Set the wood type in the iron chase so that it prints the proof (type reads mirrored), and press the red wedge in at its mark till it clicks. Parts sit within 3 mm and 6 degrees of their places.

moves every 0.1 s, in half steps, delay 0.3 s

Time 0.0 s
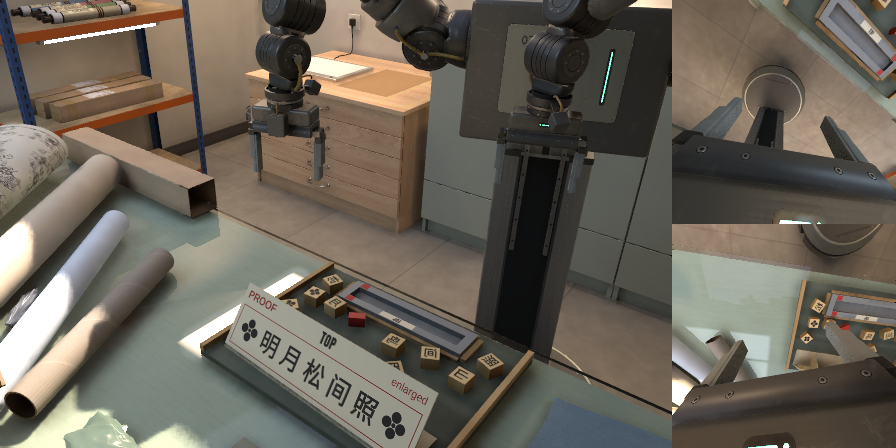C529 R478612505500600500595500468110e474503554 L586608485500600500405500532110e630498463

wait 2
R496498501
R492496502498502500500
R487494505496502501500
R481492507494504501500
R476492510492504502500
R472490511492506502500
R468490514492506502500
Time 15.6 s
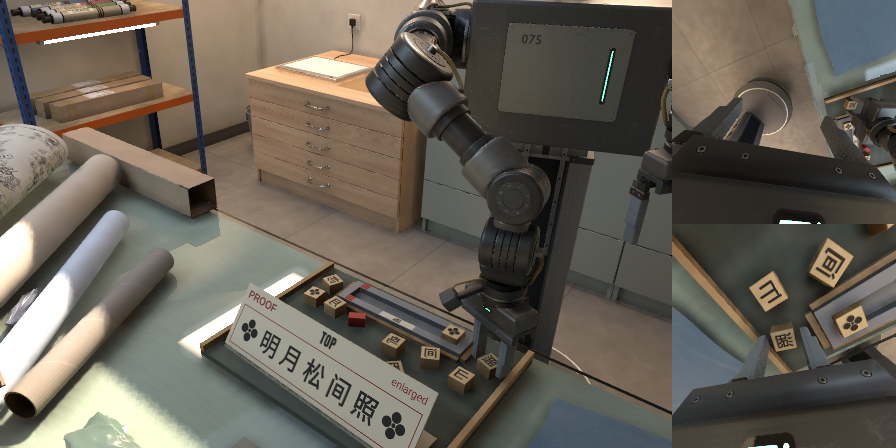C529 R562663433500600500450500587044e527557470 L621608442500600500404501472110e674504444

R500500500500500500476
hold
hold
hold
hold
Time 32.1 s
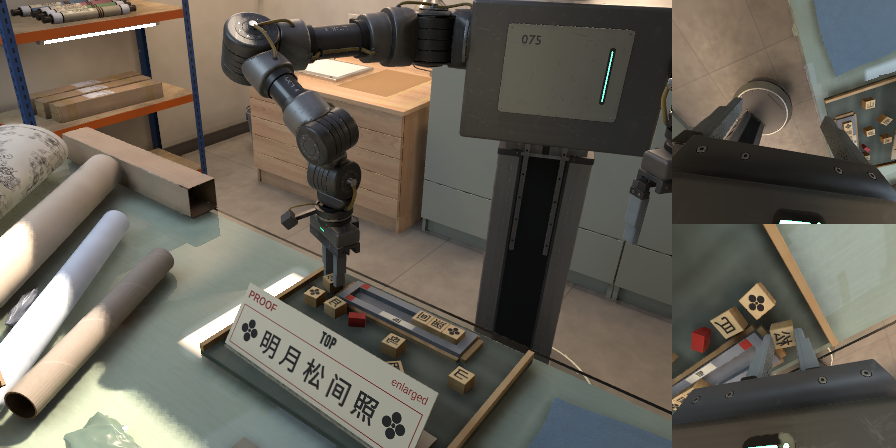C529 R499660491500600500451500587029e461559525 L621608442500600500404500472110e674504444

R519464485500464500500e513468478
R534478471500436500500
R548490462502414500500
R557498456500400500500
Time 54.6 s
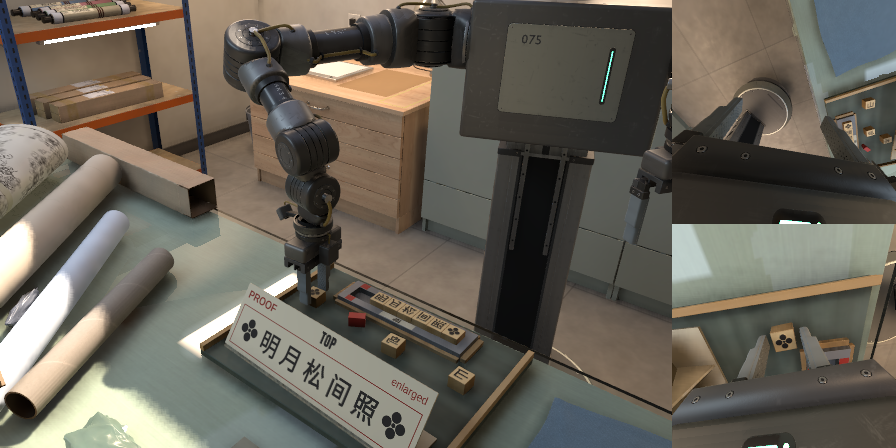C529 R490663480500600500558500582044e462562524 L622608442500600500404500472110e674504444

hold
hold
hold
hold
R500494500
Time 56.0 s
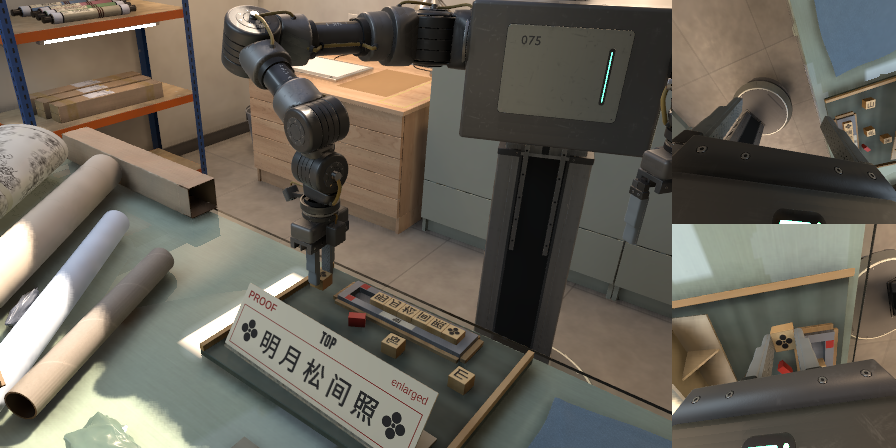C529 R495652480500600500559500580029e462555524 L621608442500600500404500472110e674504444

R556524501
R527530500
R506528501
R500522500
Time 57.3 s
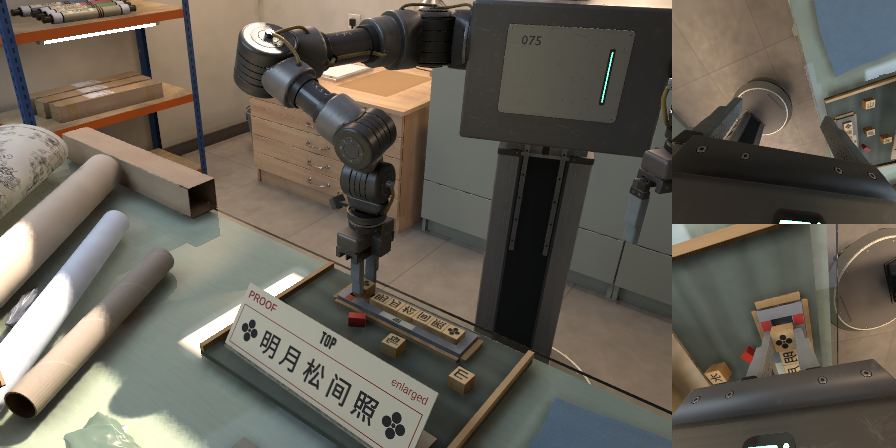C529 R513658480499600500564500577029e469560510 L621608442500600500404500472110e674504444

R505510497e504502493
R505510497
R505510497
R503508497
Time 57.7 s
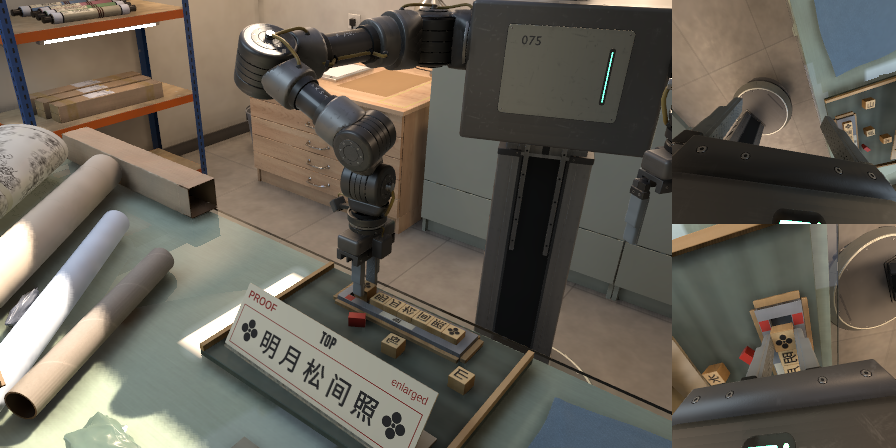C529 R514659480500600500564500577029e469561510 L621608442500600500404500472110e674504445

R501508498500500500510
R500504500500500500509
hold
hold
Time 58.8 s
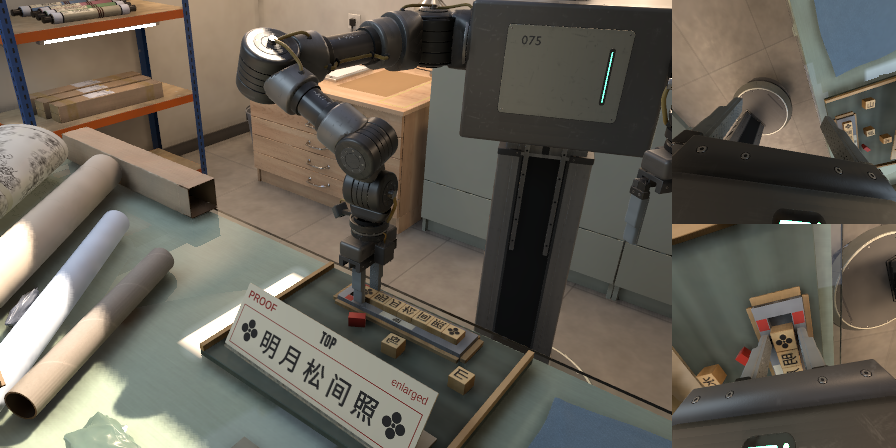C529 R515661479500600500564500577038e471562508 L621608442500600500404500472110e674504445

R495462481500534500500
R490472465500562500500
R485484454500582500500e509488487
R483496453500590500500e511496485
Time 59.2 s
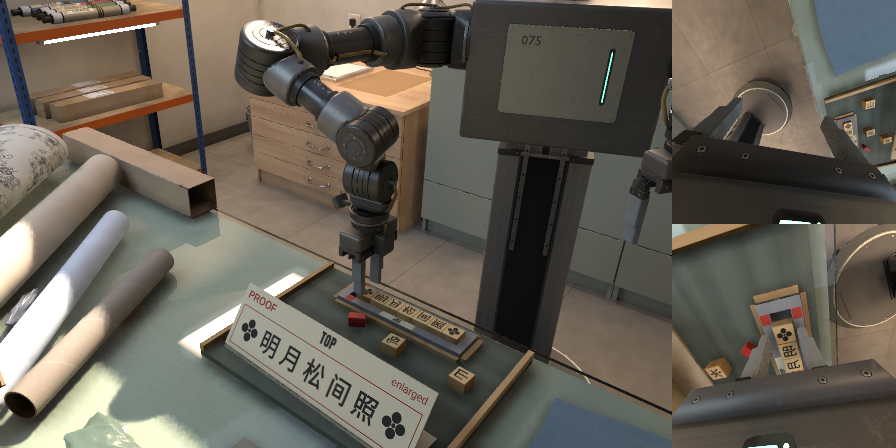C529 R515655479500600500567500574042e470557509 L622608442500600500404500472110e674504444

R483504453500590500500
R485510454500586500500
R490516465500564500500
R493518479500538500500
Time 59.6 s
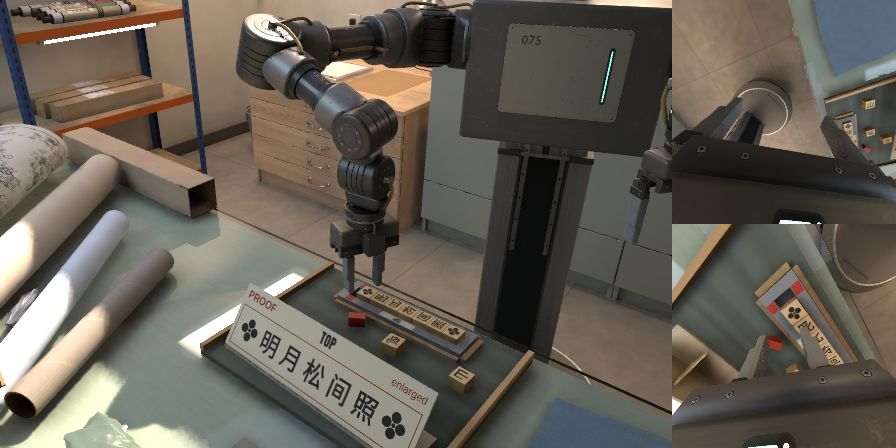C529 R512652471500600500594500534044e471556507 L621608442500600500404500472110e674504444

R498518492
R500512498
hold
R500502500
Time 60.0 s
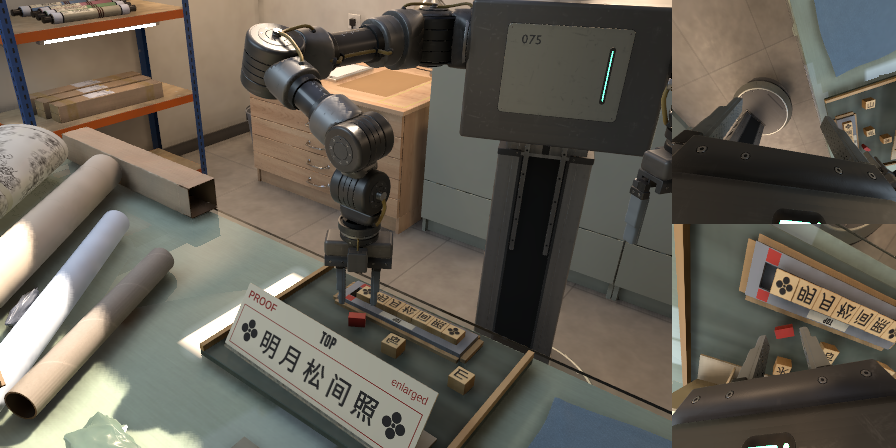C529 R510655464500600501599500489044e473560504 L621608442500600500404500472110e674504444

hold
hold
R500514500
R500528500
R498532500
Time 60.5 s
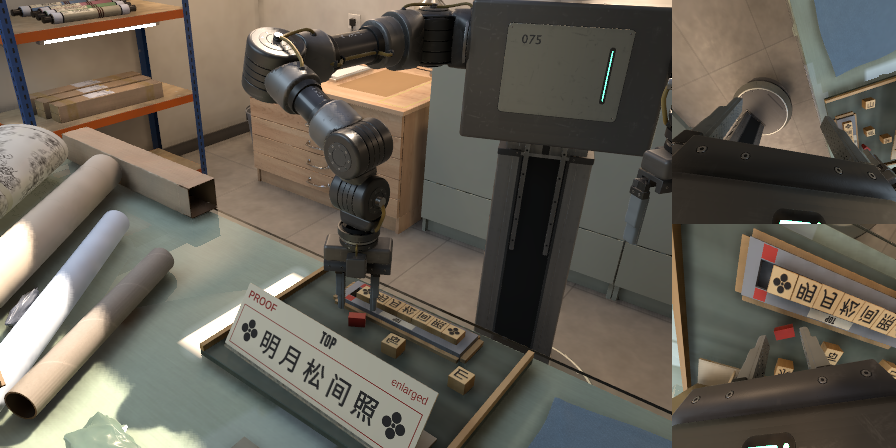C529 R510656463500600500599500487044e474561504 L621608442500600500404500472110e674504444

R500524500
R500514500
hold
hold
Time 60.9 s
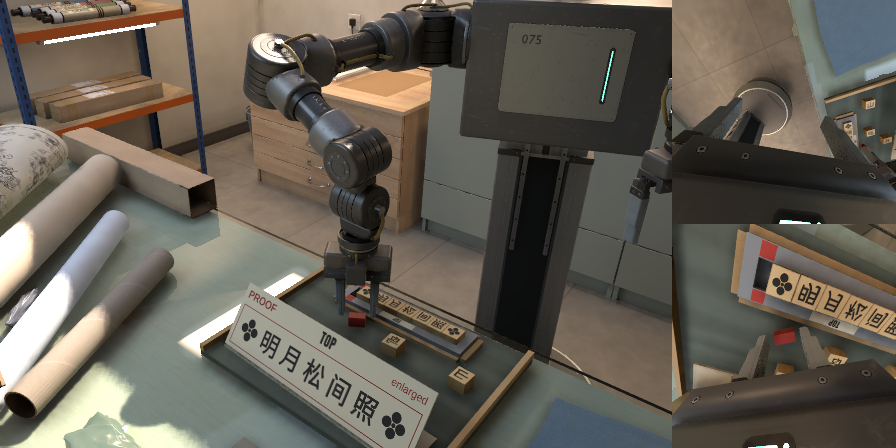C529 R510661463500600500599500487044e474564504 L621608442500600500404500472110e674504444

hold
R500500500500500502476
hold
R500500500500500500500
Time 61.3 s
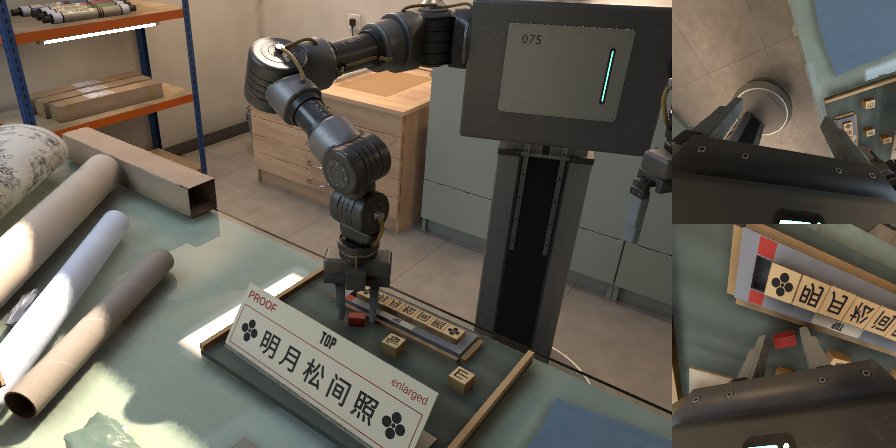C529 R510663463500600500599500487044e474565503 L622608442500600500404500472110e674504444

hold
hold
hold
R500494500
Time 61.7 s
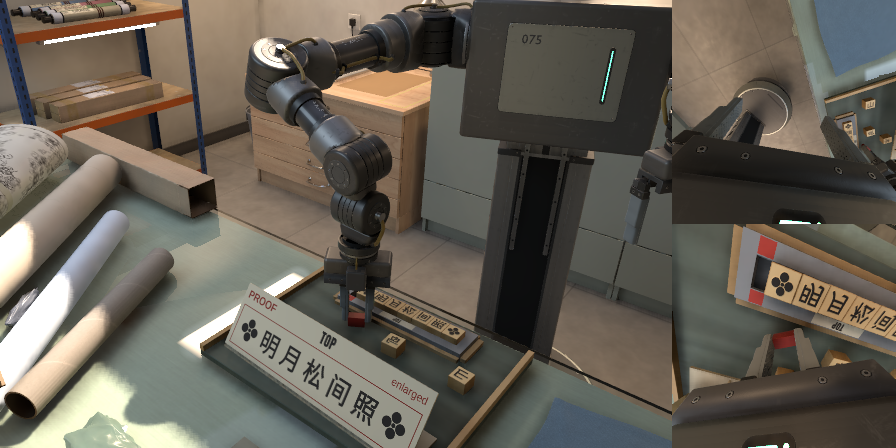C529 R509663463500600500599500487029e474565503 L622608442500600500404500472110e674504444

R500486500
R500472500e498476500
R500458502
R502452508500490500500
R503452520500472500500
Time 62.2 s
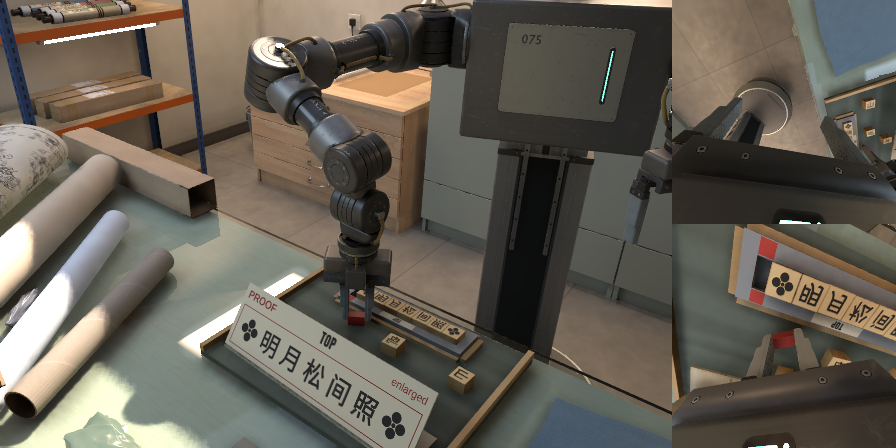C529 R509662463500600500599500487029e474564503 L621608442500600500404500472110e674504444

R501464537500448500500
R500480553500424500500
R499492564500410500500e479482534
R500500568502406501500
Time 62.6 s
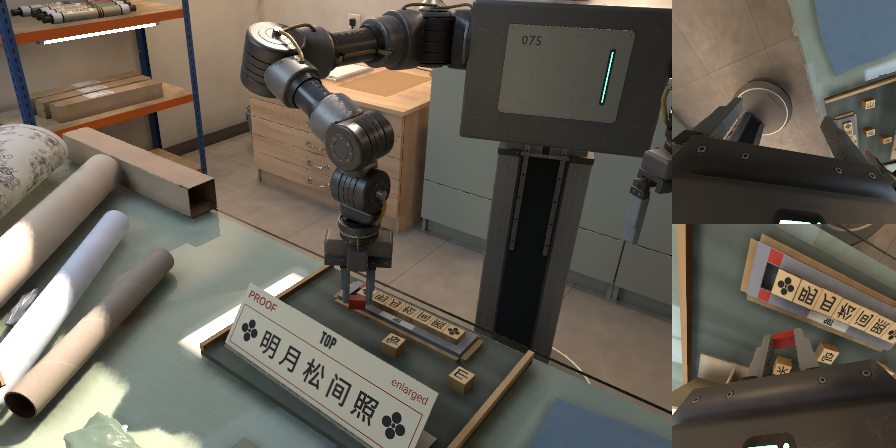C529 R510653465500600500600500496029e473558505 L622608442500600500404500472110e674504445

R502506559502416500500
R501516547502432500500
R499522531500454500500
R499526515
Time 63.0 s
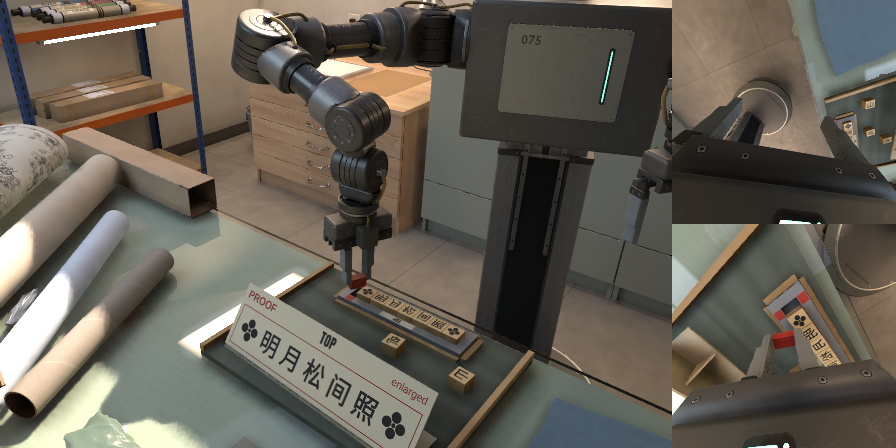C529 R510650477499600500586501551029e468554512 L621608442500600500404500472110e674504444

R501524504
R502520500
R500512500500500500500
hold
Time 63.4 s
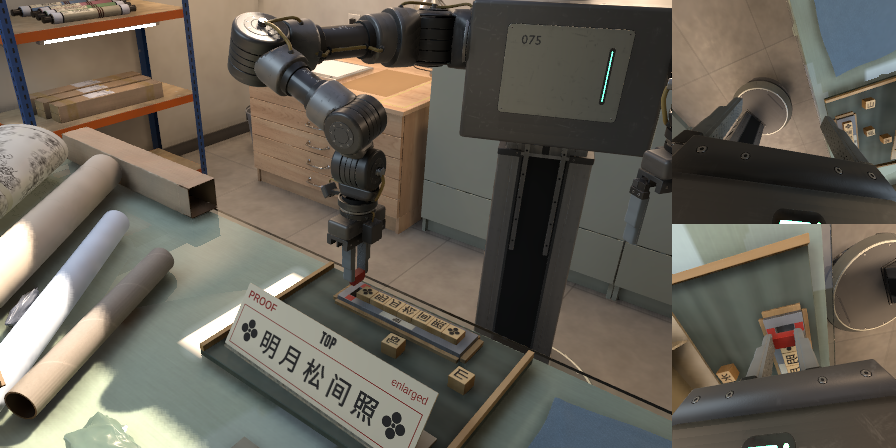C529 R509654483500600500564500577029e466557515 L621608442500600500404500472110e674504444

hold
hold
hold
R502502500
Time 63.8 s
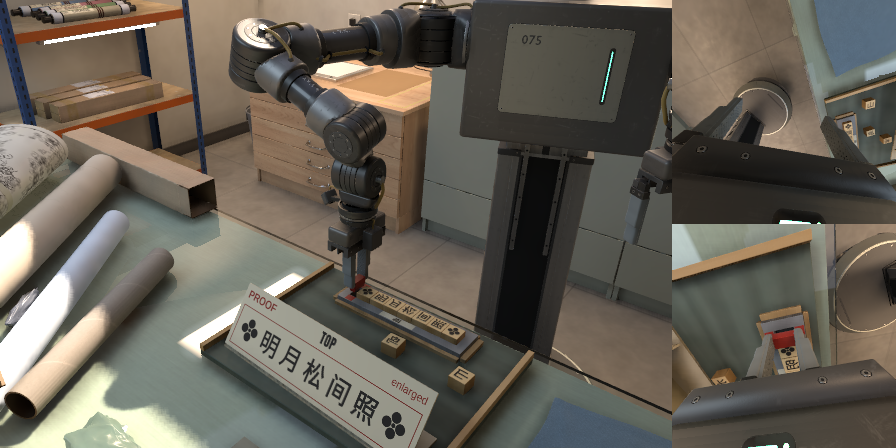C529 R510657484500600500564500577029e466559515 L622608442500600500404500472110e674504444

R501506498
R501510498502498500500
R502510500
R502510500500500500500
R501510498
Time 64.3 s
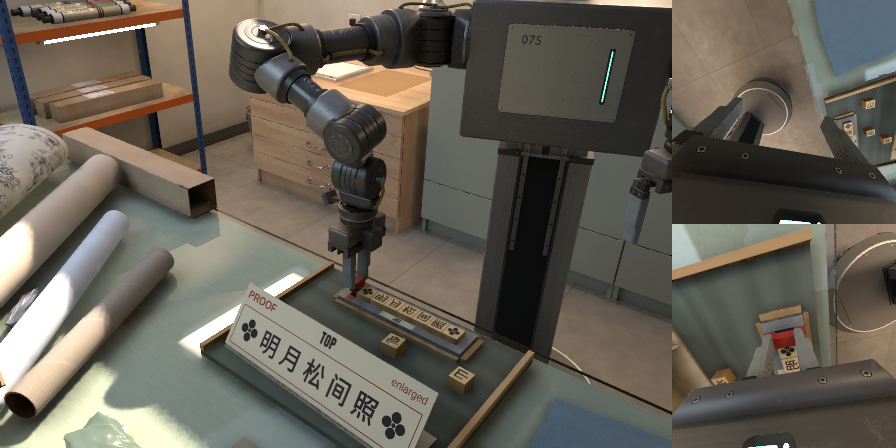C529 R510657483500600500564500577029e466560514 L622608442500600500404500472110e674504444

R500510500
R500510500
R500512500
R500512500
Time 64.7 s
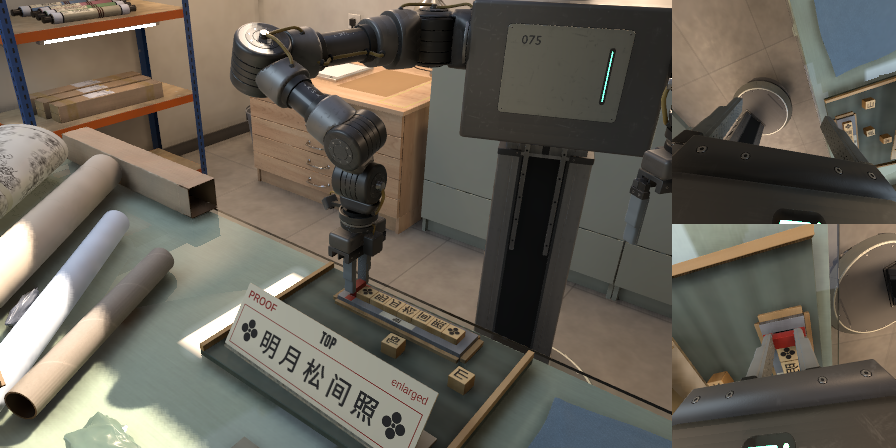C529 R510660483500600500563500577029e467561514 L621608442500600500404500472110e674504444

R500510500
R500516500
R500518500
hold
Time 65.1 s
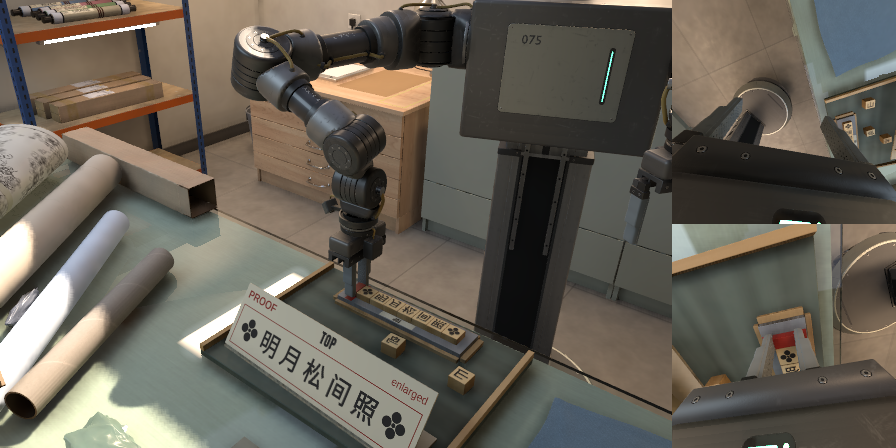C529 R510661483500600500563500577029e467563513 L622608442500600500404500472110e674504444

hold
R500510500
R500502500
R500500500
R500496500
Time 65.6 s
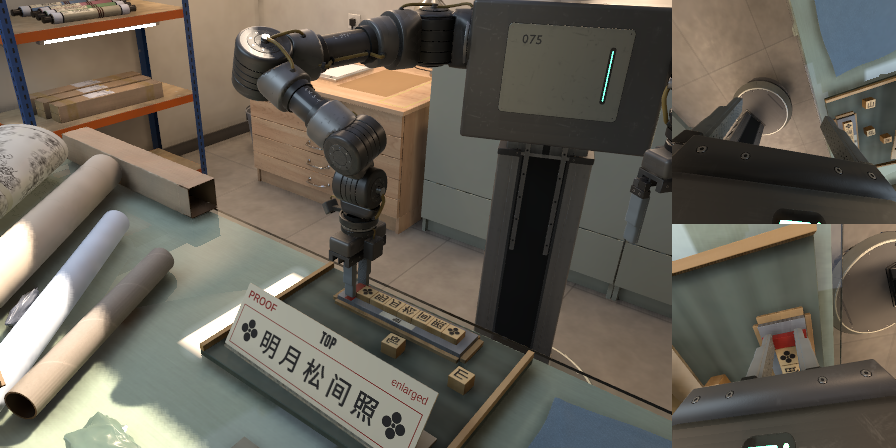C529 R510662483499600500563500577029e467563513 L622608443500600500404500472110e674504444

hold
hold
R500500500500500500500
hold
hold
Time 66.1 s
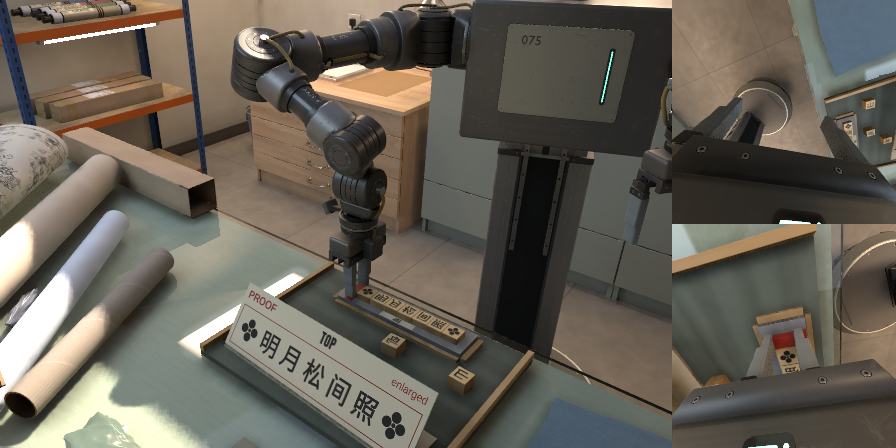C529 R510662483500600500563500577029e467563514 L621608442500600500404500472110e674504444

hold
R500500500500500500510
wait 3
R500496500500500500517
R500486500
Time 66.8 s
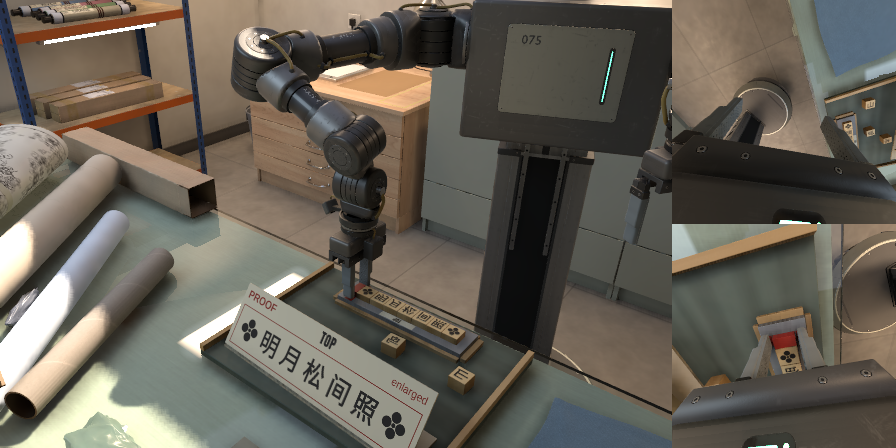C529 R510662483499600500563500577039e467563514 L622608442500600500404500472110e674504444

R502470500
R504454499502500500500
R507440496
R512424489
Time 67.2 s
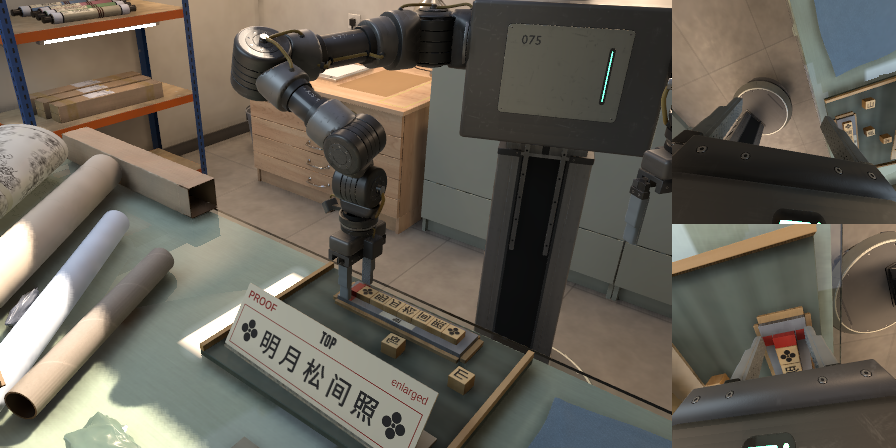C529 R510661483499600500563500577056e467562514 L621608442500600500404500472110e674504444

R517418486e514434489
R521414483e521418485
R524418482e523420486
R522424480e524434488
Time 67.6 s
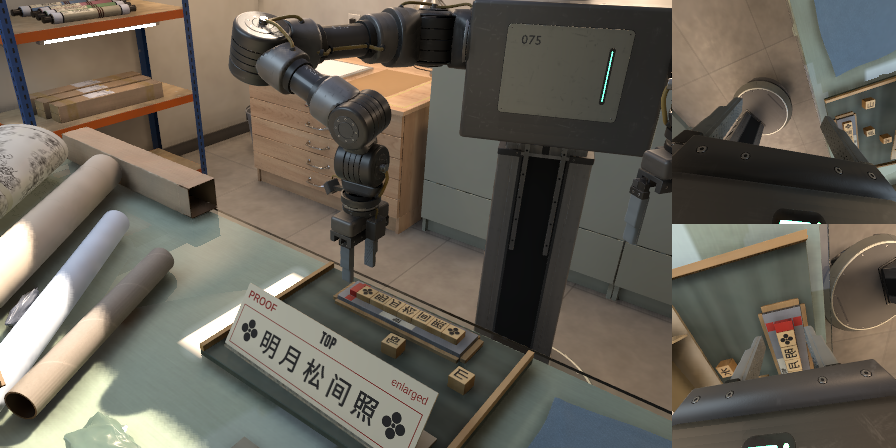C529 R511649482500600501564500577056e467555514 L621608442500600500404500472110e674504444

R519440483e522442491
R514458489e519452493
R509474494e514466497
hold
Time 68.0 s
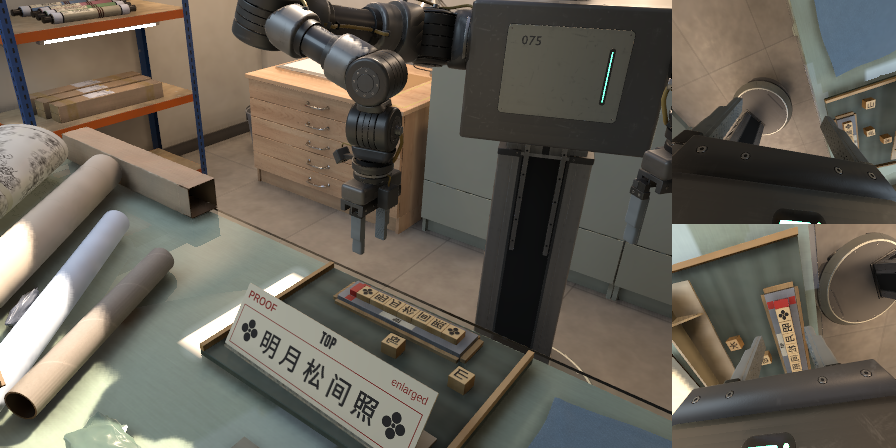C529 R516632478500600500563500577056e471540511 L622608442500600500404500472110e674504444

hold
hold
hold
hold
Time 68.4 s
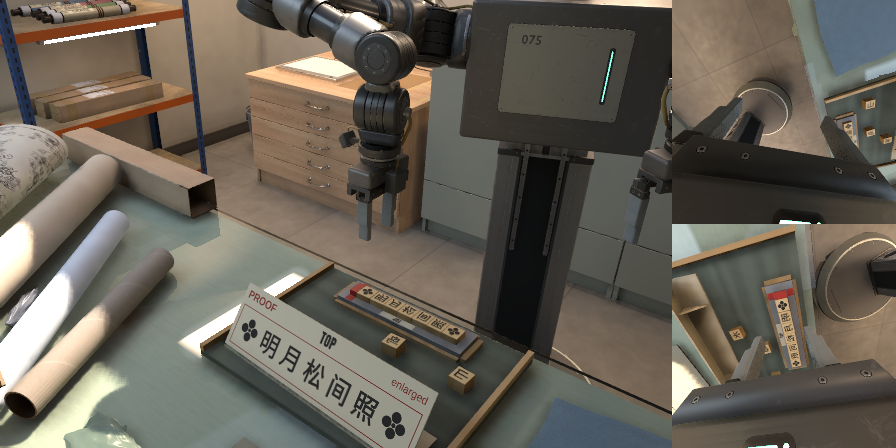C529 R518626477500600501563500577056e474532511 L622608442500600500404500472110e674504444

hold
hold
hold
hold
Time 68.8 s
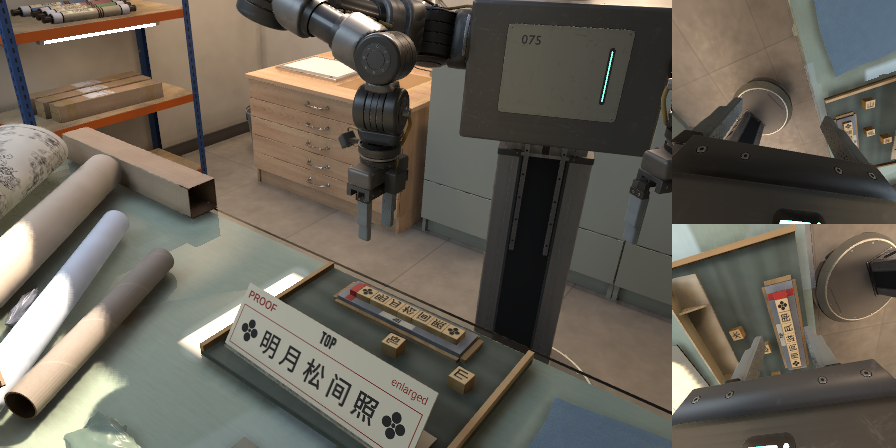C529 R518626477500600501563500577056e474532511 L621608442500600500404500472110e674504444

hold
hold
hold
hold
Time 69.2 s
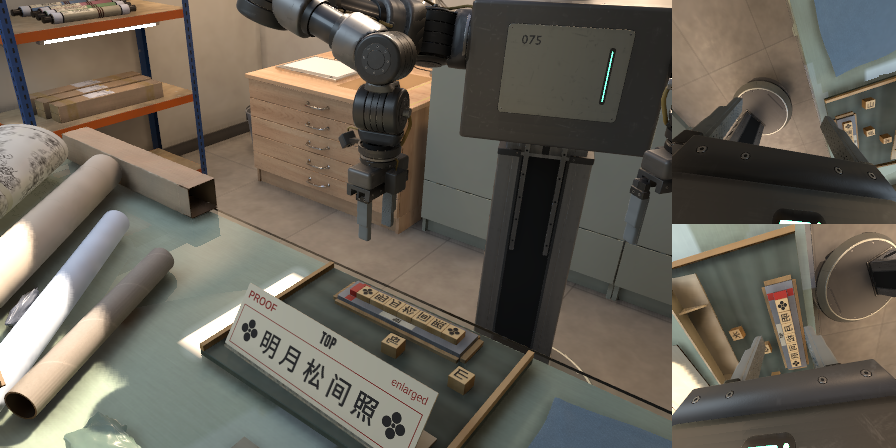C529 R518626477500600501563500577056e474532511 L622608442500600500404500472110e674504444

done
